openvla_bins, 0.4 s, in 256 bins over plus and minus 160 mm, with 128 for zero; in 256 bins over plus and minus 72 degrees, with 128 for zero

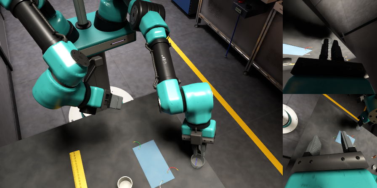R -95 22 733, 62 19 76, 76 10 -64, 60. L 186 177 771, 15 88 45, 92 5 -40, 12. Camera 1607, 0 -65 -76

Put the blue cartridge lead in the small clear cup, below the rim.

128 128 128 128 128 128 161 127 97 102 129 128 128 121
